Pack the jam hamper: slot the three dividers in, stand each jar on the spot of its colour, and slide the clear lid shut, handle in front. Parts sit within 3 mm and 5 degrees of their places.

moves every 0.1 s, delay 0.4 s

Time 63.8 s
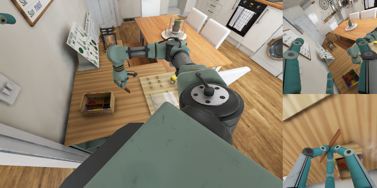C554 R469635370500600500433500426000t500489645i505504644m494504644e539570368 L443505324511525596599506487142t500582647i571459647m429459647e419467202 E453554

R448501478500523500500
R449501479500523500500
R451501479500522501500
R454500480501521501500
R462500484501517501500
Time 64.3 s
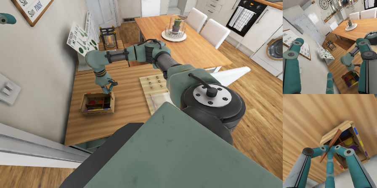C554 R446635361500600500412500453000t500489645i505504644m494504644e516570366 L443505324511525596599506487142t500582647i571459647m429459647e420467202 E453554

R471499488500513500500
R484500493500508500500
R494499496
hold
hold
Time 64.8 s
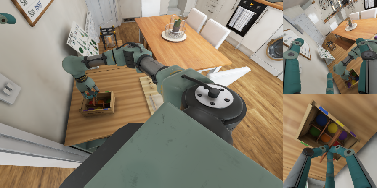C554 R424636353500600500401500485000t500489645i505504644m494504644e494570358 L443505324511525596599506487142t500582647i571459647m429459647e420467202 E453554

hold
hold
hold
R500500499500500498500
R500503499500500497500
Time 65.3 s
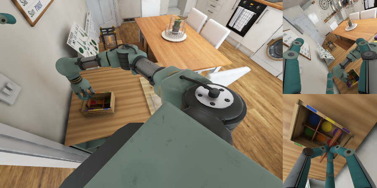C554 R420637351500600500400500492000t500489645i505504644m494504644e490570356 L444505324511525596599506487142t500582647i571459647m429459647e420467202 E453554

R500511499500500497500
R501519500
R501525500
R501525499
R501523499
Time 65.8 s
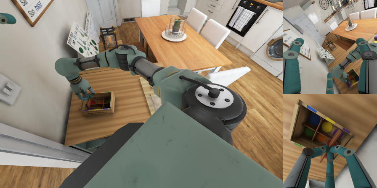C554 R419638351502600500400502492000t500489645i505504644m494504644e488570355 L443505324511525596599506487142t500582647i571459647m429459647e420467202 E453554

R501521499
R501518499
R501516499
R501512499
R501509499
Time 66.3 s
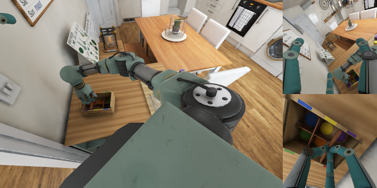C554 R419649351504600500400503492000t500489645i505504644m494504644e487576352 L443505324511525596599506487142t500582647i571459647m429459647e420467202 E453554

R501504499
R501501499t500511494i487492492m512492492
R500500499t500504498i496497497m504497497
Rt500499500i501500500m499500500
Rt500498500i502501500m498501500
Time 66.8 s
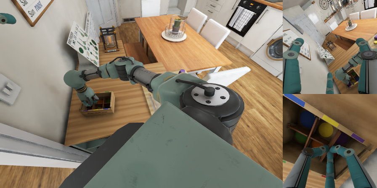C554 R419656351504600500400504492000t500489645i505504644m494504644e486580350 L443505324511525596599506487142t500582647i571459647m429459647e420467202 E453554

Rt500497500i503502500m497502500
hold
hold
Rt500499500
Rt500499500
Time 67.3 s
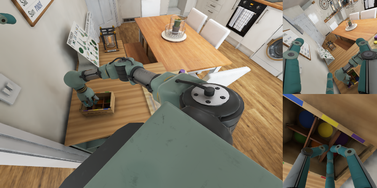C554 R419656351503600500400503492005t500487646i507505645m492505645e486581350 L443505324511525596599506487142t500582647i571459647m429459647e420467203 E453554

hold
Rt500499500
hold
hold
hold
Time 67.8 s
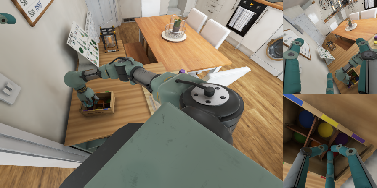C554 R419656351503600500400503492009t500485645i509506645m491506645e486581350 L443505324511525596599506487142t500582647i571459647m429459647e420467203 E453554

hold
R502498499
hold
Ri501501500m499500500
Rt500500501i503501501m497501501
Rt500499501i504501502m496501502
Ri504501502
R501498499m498501501
R501493499
R501485499
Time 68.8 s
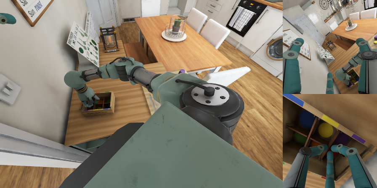C554 R419656351503600500400503492011t500485646i510507645m489507645e486581350 L443505324511525596599506487142t500582647i571459647m429459647e420467202 E453554

R501471499
R503461500t500496500i504502500m496502500
R517460504501499497500t500487500i511507500m489506500
R534468508501499495500t500480500i518510500m482510500
R550481512501498493500t500482500i516509500m484509500
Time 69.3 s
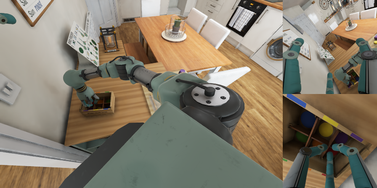C554 R420653351503600500400503492015t500484646i513508647m487508646e487580350 L443505324511525596599506487142t500582647i571459647m429459647e420467202 E453554

R559490514501498492500i511506500
R563496516502498491500
R563498516502498491500
R562498515502497491500
R562498515502497491500
